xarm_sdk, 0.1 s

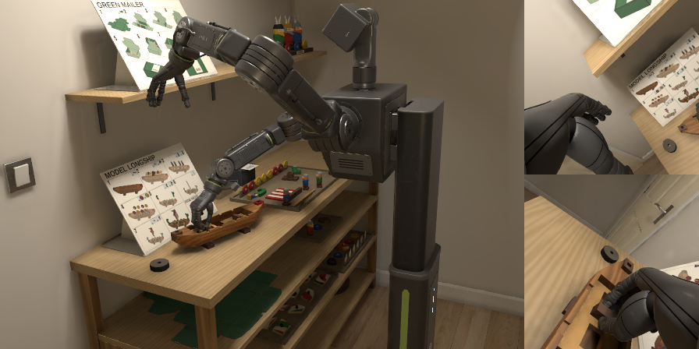R 557 106 904, 0 2 -100, 35 94 2, 7, tips 13 29 104, 19 48 105, 5 49 105, -8 34 48, -18 34 44. L 475 315 1353, 0 0 -100, -100 0 0, 81, tips 13 10 103, 18 -89 104, 3 -90 105, -11 -90 102, -24 -88 86. Base. Camera -376 1375 1574, 46 -83 -30, -88 -47 -4
right.set_servo_cartesian([557.4, 106.1, 904.3, 178.8, -0.6, 159.7])
right.set_gripper_position(77)
right.move_thumb(12.7, 28.7, 104.0)
right.move_index(19.3, 48.2, 105.4)
right.move_middle(5.1, 48.9, 104.9)
right.move_ring(-8.2, 34.0, 47.8)
right.move_little(-18.1, 33.9, 43.6)
left.set_servo_cartesian([474.8, 315.0, 1353.4, 179.9, -0.1, -90.0])
left.set_gripper_position(850)
left.move_thumb(12.7, 10.4, 103.3)
left.move_index(17.7, -89.0, 104.3)
left.move_middle(3.3, -89.5, 105.2)
left.move_ring(-10.6, -90.1, 102.1)
left.move_little(-23.6, -87.9, 85.7)
base.move(0.0, 0.0, 0.0)

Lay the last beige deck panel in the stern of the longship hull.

right.set_servo_cartesian([557.5, 106.5, 898.4, 178.8, -0.5, 159.7])
right.set_gripper_position(0)
right.move_thumb(14.4, 42.4, 99.5)
right.move_index(18.0, 40.1, 102.3)
right.move_middle(4.5, 43.1, 102.3)
right.move_ring(-8.3, 34.2, 47.5)
right.move_little(-17.8, 34.0, 43.6)
left.set_servo_cartesian([474.6, 314.8, 1353.5, 179.9, 0.0, -90.0])
